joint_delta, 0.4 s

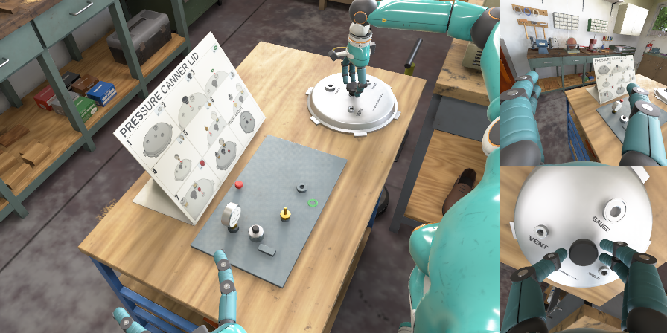R joints 60 96 -44 82 -82 86 -125, 456 -555 921, 0 -1 -100, 64 -77 0, 48, tips 0 -33 145, 12 32 147, -12 31 147. L joints 24 54 40 141 73 -63 105, 451 288 1182, 88 -47 -7, -47 -88 2, 126, tips 0 75 145, 12 -74 147, -12 -74 147. Torso joints 437. Base. Camera 211 446 1709, 35 -56 -75, -88 -47 -7

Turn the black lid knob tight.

R500500499500501500573486t500507500i500492500m500492500 B500500500
